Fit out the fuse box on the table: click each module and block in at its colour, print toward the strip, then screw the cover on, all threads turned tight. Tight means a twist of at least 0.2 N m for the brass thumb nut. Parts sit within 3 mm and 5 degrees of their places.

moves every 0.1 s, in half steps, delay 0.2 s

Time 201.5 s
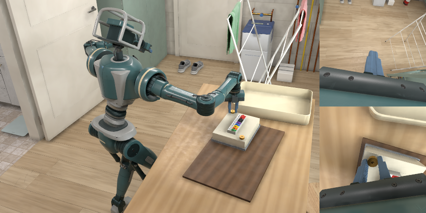C532 R589776663500600499600500497025e544724603 L472756847547567557578499437000e373726801

R500500500502624499500
R500500500502626499500
R500500500501624502500
R500500500501626502500
R500500500502624499500
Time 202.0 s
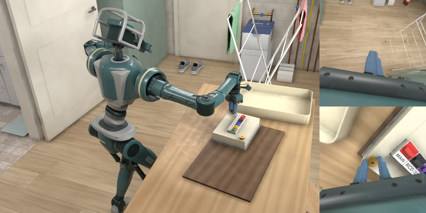C532 R589776663501600499541499409025e544724603 L472756847547567557578499437000e373726801

R500500500502624499500
R500500500502626499500
R500500500503626500500
R500502500503626500500
R500502500500616500500
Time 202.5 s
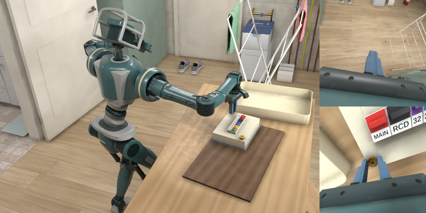C532 R589776663500600499436500423025e544724603 L472756847547567557578499437000e373726801

R500500500500576500500
R500500500500530500500
hold
hold
R500502500500454500510
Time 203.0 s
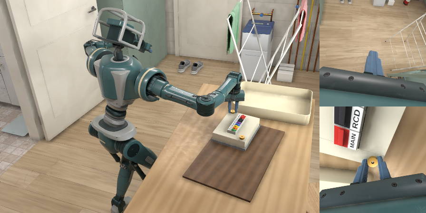C532 R589776663500600500400500502024e544724603 L472756847547567557578499437000e373726801

R500502500500406500509
R500502500500386500500
R500500500499384498500
R500500500499384498500
R500500500500384500500
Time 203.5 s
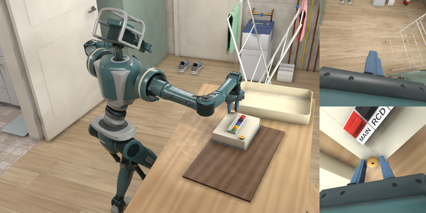C532 R589776663500600500413500451033e544724603 L472756847547567557578499437000e373726801

R500500500500382500500
R500500500500398500482
R500500500500478500500
R500502500500564500500
R500502500500610500500
